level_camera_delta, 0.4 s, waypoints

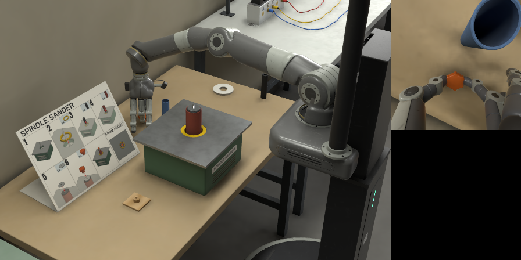R -208 1367 2150, 1 100 1, -1 1 -100, 31, tips 0 -30 175, 30 114 165, 0 25 178, -30 114 166. Base. Camera 2119, 0 56 83, 100 0 0

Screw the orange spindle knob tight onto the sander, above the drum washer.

R500494500500498500485t500517495i500487508m500475490r500489507 B500500500
